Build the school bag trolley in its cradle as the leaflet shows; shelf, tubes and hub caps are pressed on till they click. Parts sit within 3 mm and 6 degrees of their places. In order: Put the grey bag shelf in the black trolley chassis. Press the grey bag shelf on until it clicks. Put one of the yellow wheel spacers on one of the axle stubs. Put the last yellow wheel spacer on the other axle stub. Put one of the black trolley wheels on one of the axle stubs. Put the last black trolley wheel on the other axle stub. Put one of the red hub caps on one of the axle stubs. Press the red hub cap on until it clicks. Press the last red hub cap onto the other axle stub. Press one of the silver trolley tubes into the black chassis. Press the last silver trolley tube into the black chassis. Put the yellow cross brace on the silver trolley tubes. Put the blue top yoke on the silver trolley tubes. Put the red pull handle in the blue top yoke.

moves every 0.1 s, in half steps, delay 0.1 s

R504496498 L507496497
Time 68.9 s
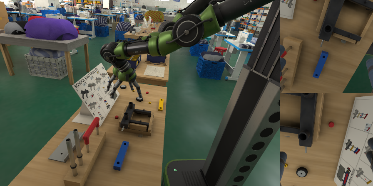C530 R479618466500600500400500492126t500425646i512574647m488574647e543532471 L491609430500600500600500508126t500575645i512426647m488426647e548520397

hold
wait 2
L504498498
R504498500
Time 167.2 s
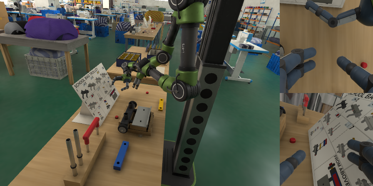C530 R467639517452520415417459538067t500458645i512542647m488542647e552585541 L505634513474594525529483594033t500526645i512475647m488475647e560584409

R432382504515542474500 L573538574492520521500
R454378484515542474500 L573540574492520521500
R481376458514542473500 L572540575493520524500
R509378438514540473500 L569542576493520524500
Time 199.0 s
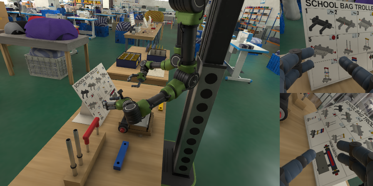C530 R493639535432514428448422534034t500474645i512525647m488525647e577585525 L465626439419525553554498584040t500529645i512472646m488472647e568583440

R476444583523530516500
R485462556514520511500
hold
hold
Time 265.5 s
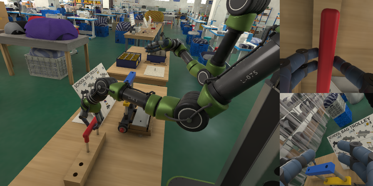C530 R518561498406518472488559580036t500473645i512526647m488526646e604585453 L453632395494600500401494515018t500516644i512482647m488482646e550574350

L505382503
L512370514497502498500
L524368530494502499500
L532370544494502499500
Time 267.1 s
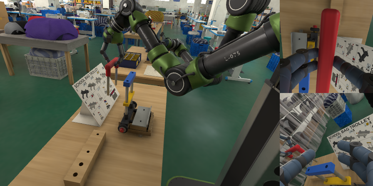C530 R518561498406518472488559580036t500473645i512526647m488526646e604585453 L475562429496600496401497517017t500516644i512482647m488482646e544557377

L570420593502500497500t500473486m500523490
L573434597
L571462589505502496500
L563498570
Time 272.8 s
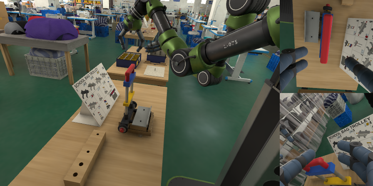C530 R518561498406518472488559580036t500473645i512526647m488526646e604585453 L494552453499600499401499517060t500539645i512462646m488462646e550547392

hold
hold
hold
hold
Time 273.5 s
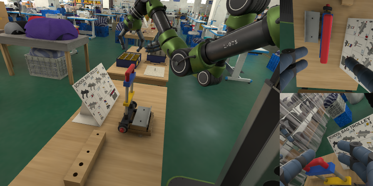C530 R518561498406518472488559580036t500473645i512526647m488526646e604585453 L494552453499600499401499517060t500539645i512462646m488462646e550547392

done
